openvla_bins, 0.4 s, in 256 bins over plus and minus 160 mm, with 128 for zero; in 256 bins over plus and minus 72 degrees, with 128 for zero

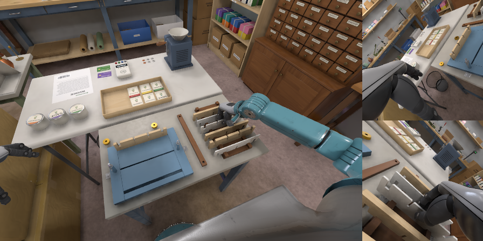R 193 2 721, 0 62 79, -36 -73 57, 0, tips 15 39 124, 24 53 126, 7 53 125. L -418 141 402, -1 62 79, 3 79 -62, 96, tips 15 12 123, 21 -106 124, 4 -106 125. Base. Camera 621, 0 -62 -79

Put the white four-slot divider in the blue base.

125 103 93 128 128 128 0 128 128 128 128 128 128 128 128 128 128 128 128 128 128 128 255 128 128 128 128 128 128 128 128 128 128 128 128
